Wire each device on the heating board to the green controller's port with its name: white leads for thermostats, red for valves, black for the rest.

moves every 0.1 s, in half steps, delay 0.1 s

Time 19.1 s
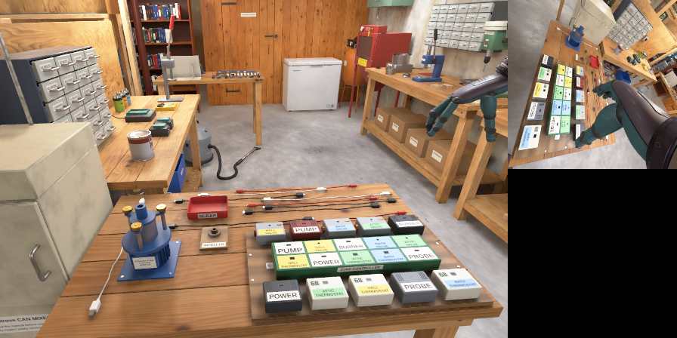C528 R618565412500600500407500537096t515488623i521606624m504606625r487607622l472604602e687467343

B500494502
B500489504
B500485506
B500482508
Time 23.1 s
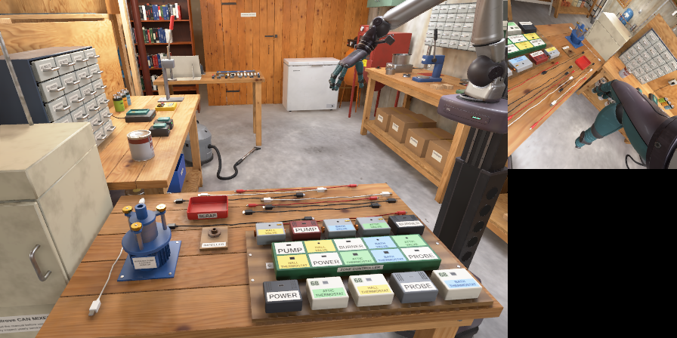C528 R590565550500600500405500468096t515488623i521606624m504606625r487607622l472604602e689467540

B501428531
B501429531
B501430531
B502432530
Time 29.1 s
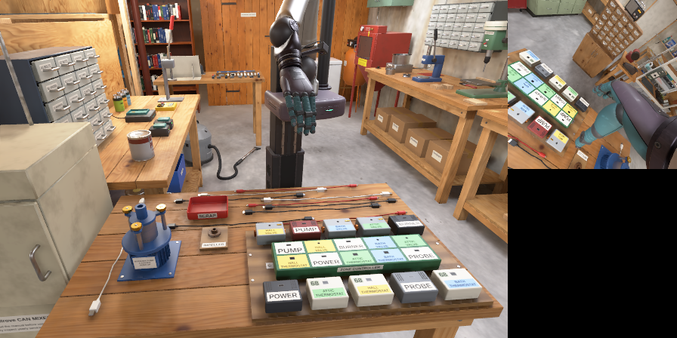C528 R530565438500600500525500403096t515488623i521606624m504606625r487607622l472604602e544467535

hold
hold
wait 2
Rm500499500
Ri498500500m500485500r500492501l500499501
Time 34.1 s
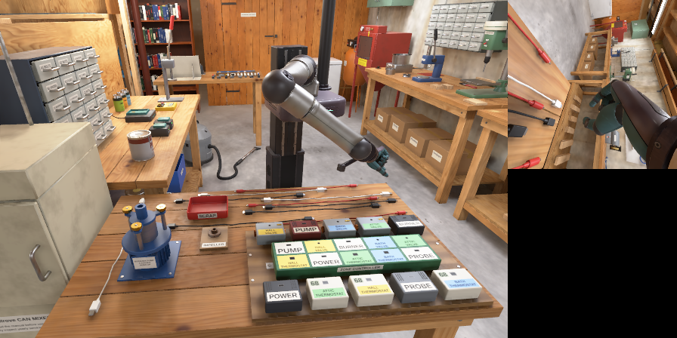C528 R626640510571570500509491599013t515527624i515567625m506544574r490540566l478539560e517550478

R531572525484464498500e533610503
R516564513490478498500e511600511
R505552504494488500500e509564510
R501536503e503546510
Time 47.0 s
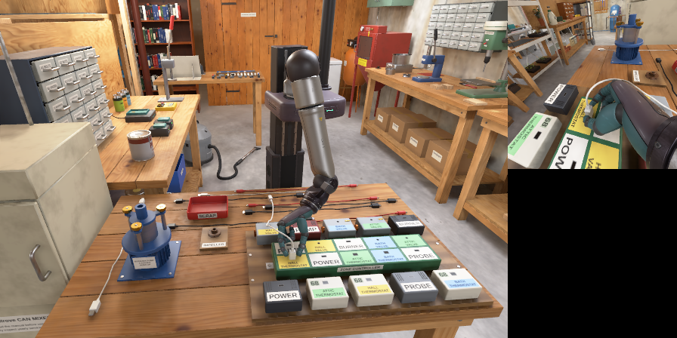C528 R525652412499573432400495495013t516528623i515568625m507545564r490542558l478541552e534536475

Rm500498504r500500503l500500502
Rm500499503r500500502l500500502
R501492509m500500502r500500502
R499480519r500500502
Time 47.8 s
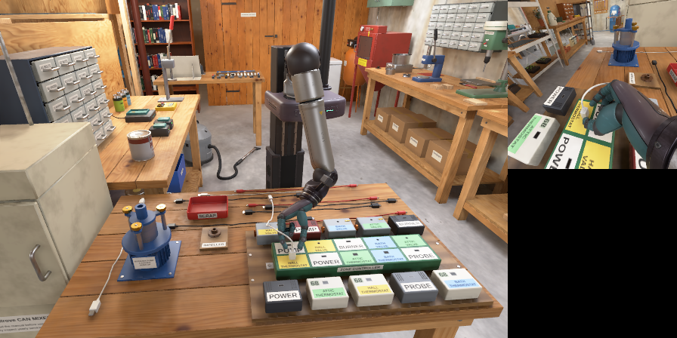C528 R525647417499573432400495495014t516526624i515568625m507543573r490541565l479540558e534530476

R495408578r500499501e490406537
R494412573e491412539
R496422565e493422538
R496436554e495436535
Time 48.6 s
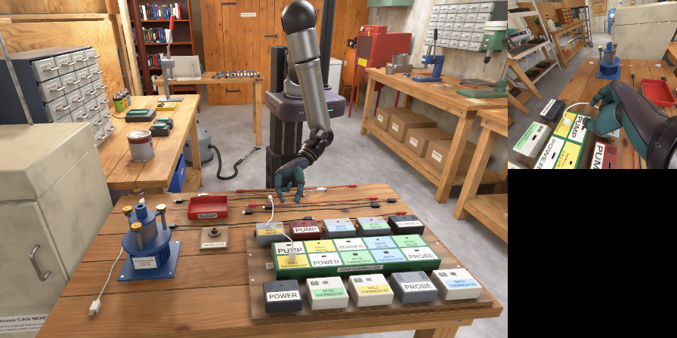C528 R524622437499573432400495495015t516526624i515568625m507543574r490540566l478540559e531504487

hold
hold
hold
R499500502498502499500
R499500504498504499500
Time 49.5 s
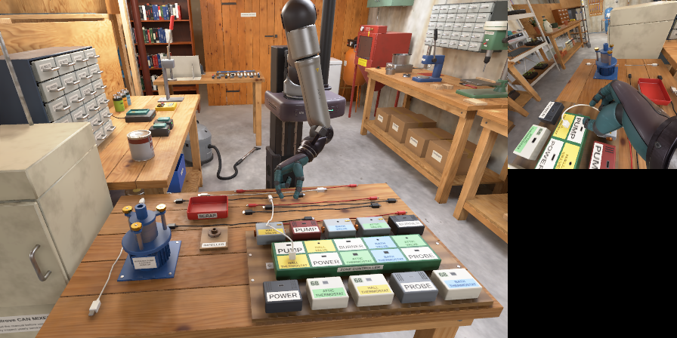C528 R523621439498572430400496499015t516526624i515568625m507543574r490540566l478540559e531503488

R483502517485528483500e512502496
R479504520481532482500e513504494
R478504522478538480500e516504493
R474504526476542480500e517506494
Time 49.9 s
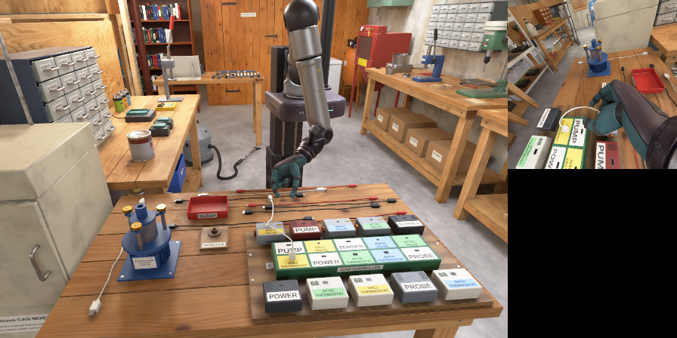C528 R521621441493566425401506514015t516526624i515568625m507543574r490540566l478540559e533503488

R471504529472548478500e520508493
R469504535468552477500e520504493
R467504539465556475500e522506494
R465504544460560476500e524506494
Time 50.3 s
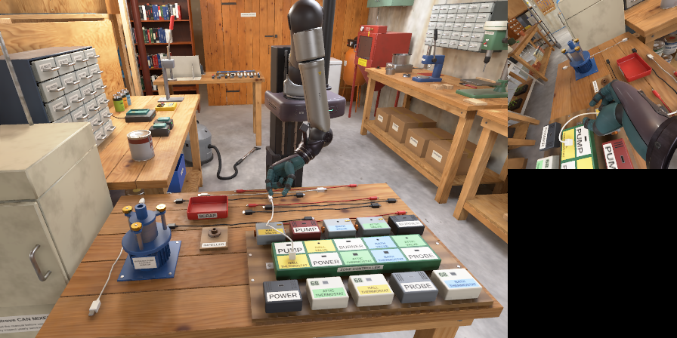C528 R516622445480555419410522537015t516526624i515568625m507543574r490540566l478540559e536504487

R464502548457564478500e526508493
R463500554452568481500e526508493
R464500557449570482500e529508492
R467500562445572482500e530508495
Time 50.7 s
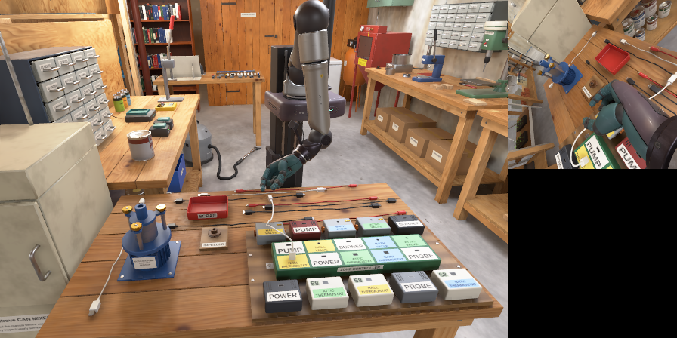C528 R509622453456539419432545558015t516526624i515568625m507543574r490540566l478540559e540505486

R467498566441574485500e530508495
R470498570435578489500e532508496
R475498574432580492500e533510494
R480500576431580496500e535510494
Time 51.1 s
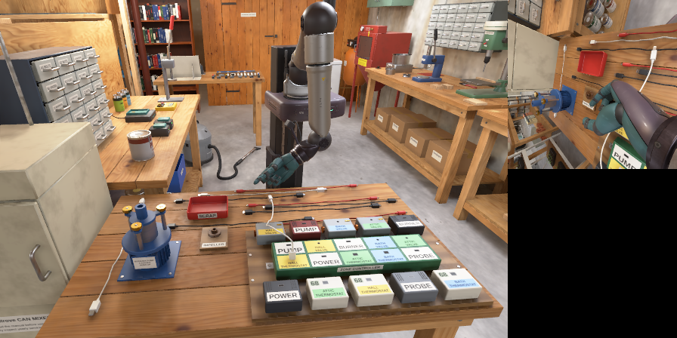C528 R502621465426518435464571561015t516526624i515568625m507543574r490540566l478540559e546506485

R487500577427580499500e534508496
R491500576426582503500e531508497
R496502574422582506500e533508498
R502504572421580509500e535508499
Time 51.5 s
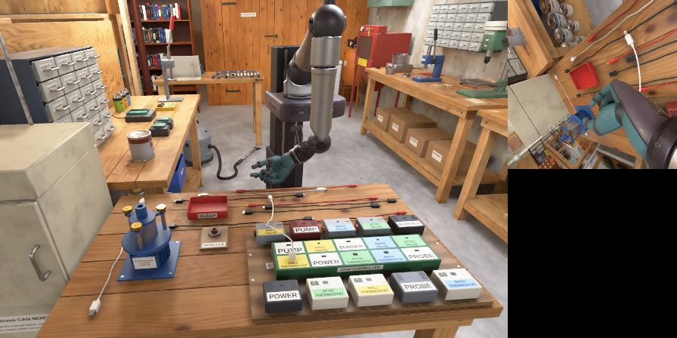C528 R498620479404499473489593536015t515526624i515568625m507543574r490540566l478540559e551508484

R507506569419578513500e535510499
R511508565421578516500e534508501
R516510558420576518500e534508501
R518514552420574522500e534510501
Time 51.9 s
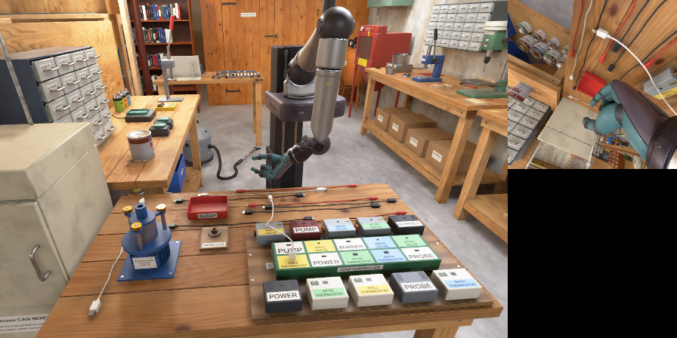C528 R499621493403491522490599494015t515526624i515568625m507543574r490540566l478540559e557510484

R521514545421572525500e532510500
R523516539423570525500e532510502
R522516532425566526500
R522518526427564527500
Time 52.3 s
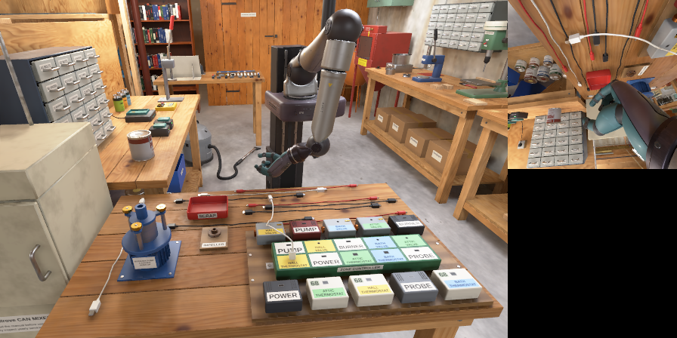C528 R504624502423499563466585459015t515526624i515568625m507543574r490540566l478540559e563511484

R520518521431560528500
R517516516432558529500
R517516511437554529500
R515514506442550526500
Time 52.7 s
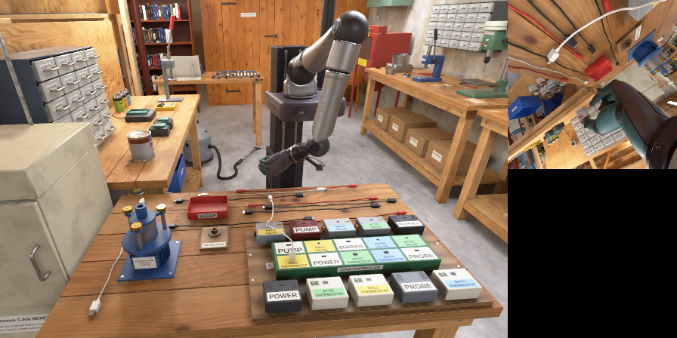C528 R508627507448520583437556447015t515526624i515568625m507543574r490540566l478540559e568512484

R514514503447546526500
R511512500449542525500e514504503
R509510499454538523500e514504503
R507508499460534520500
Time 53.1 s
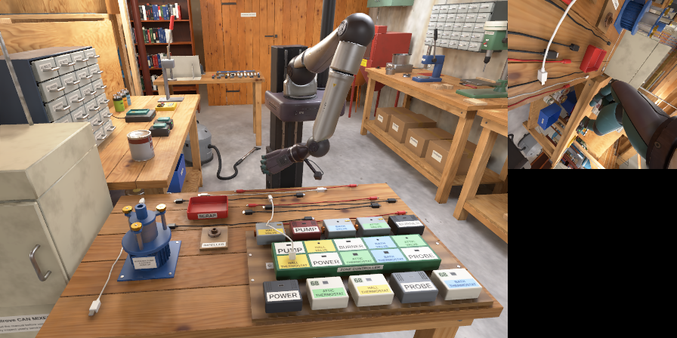C528 R512631507468542585415528454015t515526624i515568625m507543574r490540566l478540559e573514485

R505508498465530518500
R505506498470526516500
R503506499475522514500
R501504498479518509500
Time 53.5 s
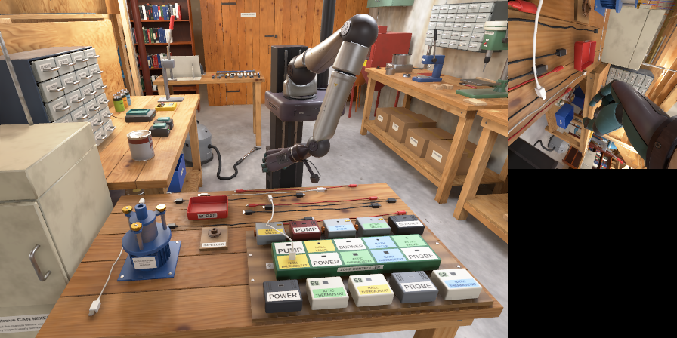C528 R514633507478557579406508467015t515526624i515568625m507543574r490540566l478540559e575514486

R500502500484512507500
hold
R499500502
hold
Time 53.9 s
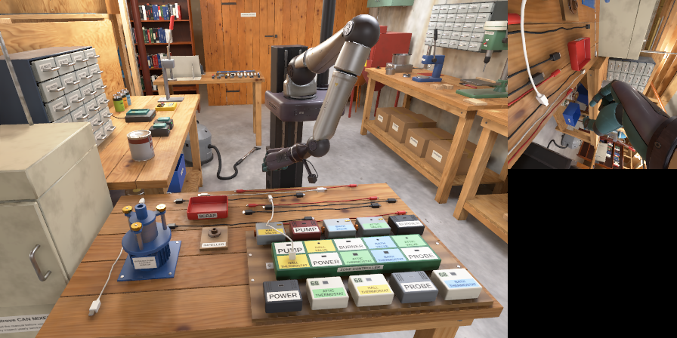C528 R514634506481564574403500475015t515526624i515568625m507543574r490540566l478540559e577514486

R497500501500502500500
hold
hold
hold
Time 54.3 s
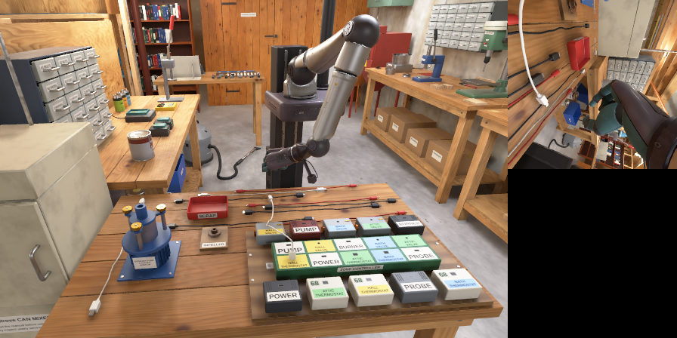C528 R514634506482564574403500476015t515526624i515568625m507543574r490540566l478540559e577515486

R499482502t500501500
R499472502
R499502502e496500499
R499550502500498500500e503548477
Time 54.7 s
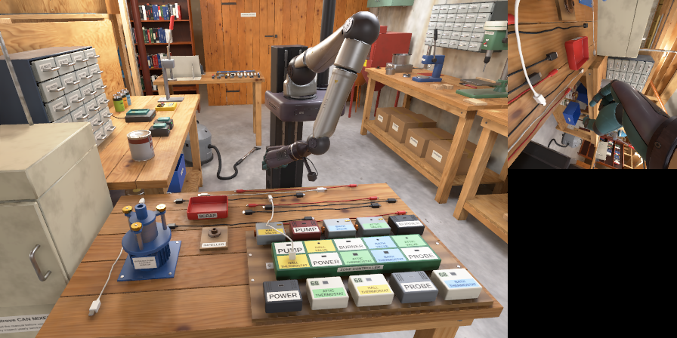C528 R514632506482564574403500476014t516526624i515568625m507543574r490540566l478540559e576513487

R499588502e504586463
R497600501e506600464
R499594502e501592470
R499580504
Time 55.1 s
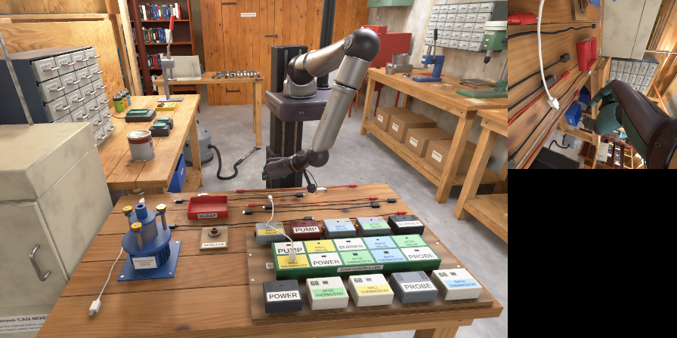C528 R514645506481564575403500475014t516527624i515568625m507543574r490540566l478540559e577523483

R499560502
R499542502
R497524501
hold
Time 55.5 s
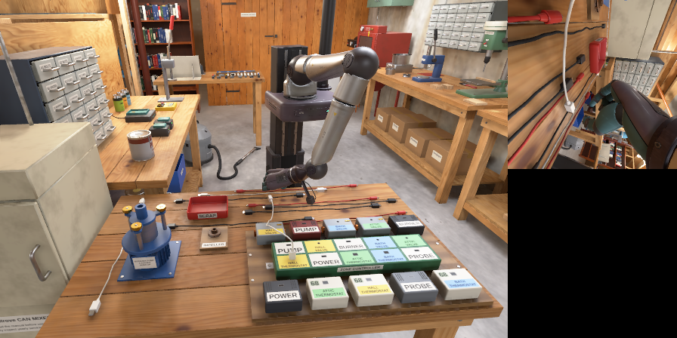C528 R514655506481564575403500475014t516527624i515568625m507543574r490540566l478540559e577535480

hold
hold
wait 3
R499520502496502499500
R499538502494502498500
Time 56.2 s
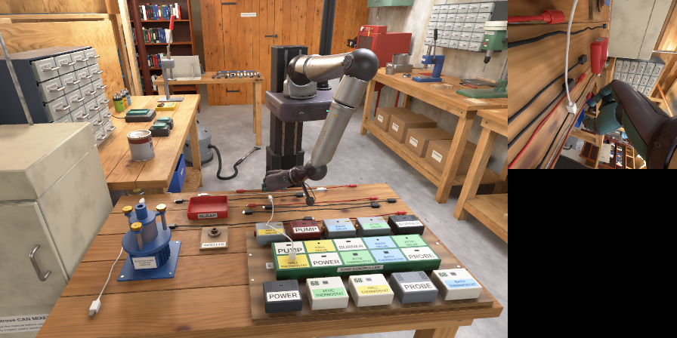C528 R514656506481564574403500475014t516527624i515568625m507543574r490540566l478540559e577536479

R499552502
R499550502
R500540500
R497528501
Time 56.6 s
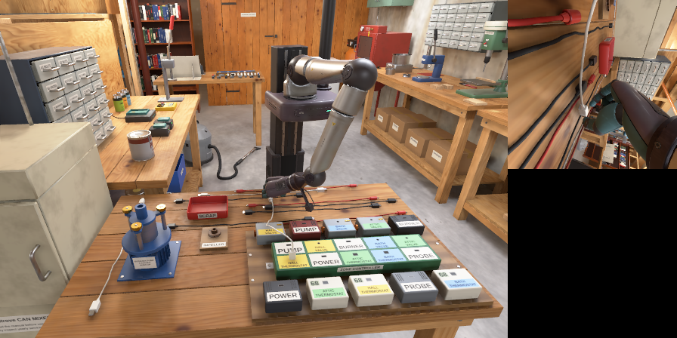C528 R514664506482566573403500476014t516527624i515568625m507543574r490540566l478540559e577543478

R497514501
hold
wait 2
Rt499505500i500495500
hold
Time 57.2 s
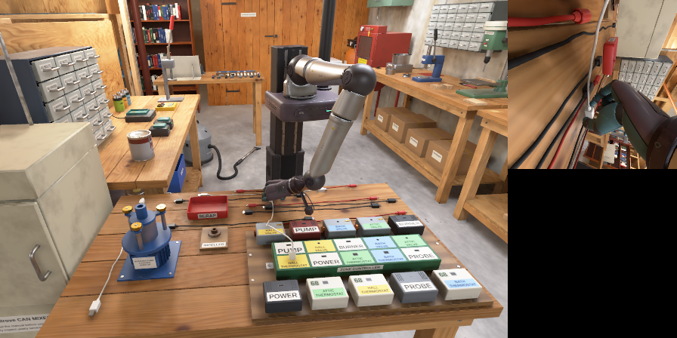C528 R514667506482566573403500476014t516527624i515568625m507543574r490540566l478540559e577546478

Ri500495500
Rt500505500i500495500
Rt500504500i500495500
Rt500504500i500494500
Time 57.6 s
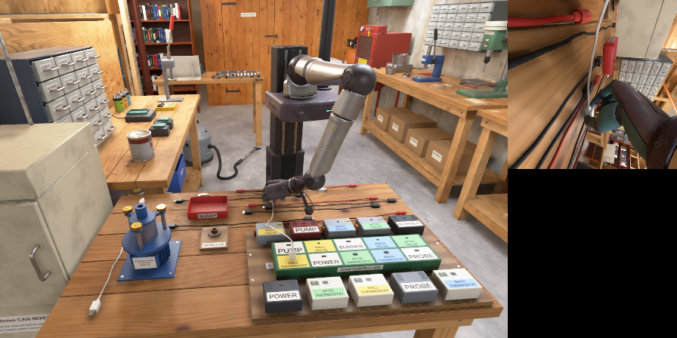C528 R514667506482566573403500476006t515532624i515562626m507543574r490540566l478540559e577546478

Rt500501500i500498500
Rt501507498i501493498r500500499
Rt501513495i502488495m500500497r500500497l500500498
Rt502516494i503485494l501500497
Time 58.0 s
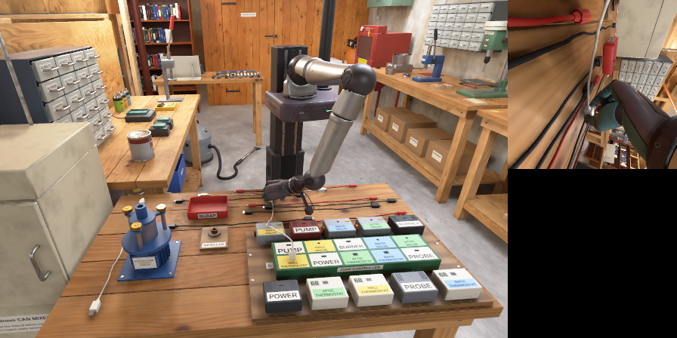C528 R514667506482566573403500476003t515533625i516559626m507543574r490540566l478540559e577546478

Rm500500497r500500497
Rt502516495i503484494m500500497r500500497l501501498
R499498502m500500497r500500497l501500498
R499496502m500500497r500500497l500500498
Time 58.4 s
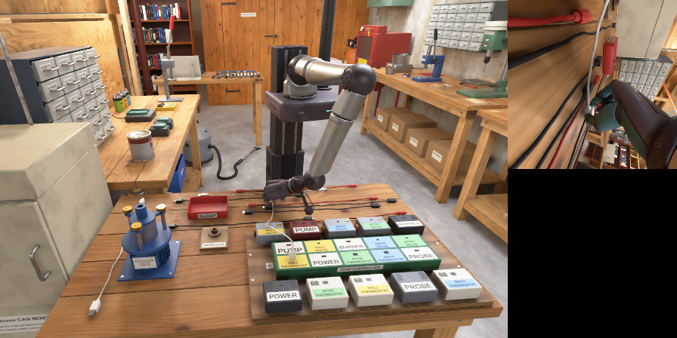C528 R514667506482566573403500476001t515535624i517558625m507543570r490540562l479540556e577546478

R500486500498500499500
R500470500499500497500m500500497r500501497l500500498
R504446491495494491500
R511422477488486482500m500500497l500501498e505394519
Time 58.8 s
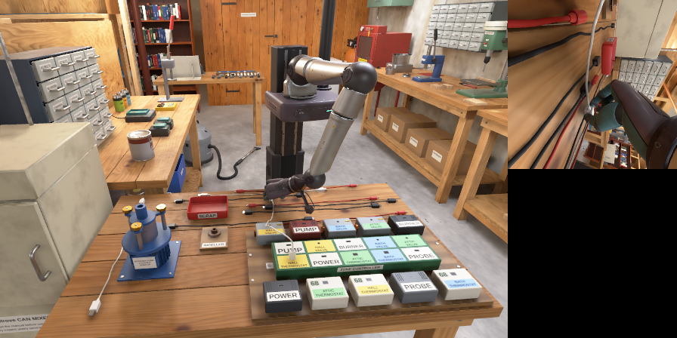C528 R514665506482566573403501476001t515535624i517558625m507544567r490540559l479540554e577544478

R524404456478476474500e507358535
R534394436473470465500m500501498r499501499l500501498e502340550
R544400416470466462500e491344559
R551418400471466460500e477364558
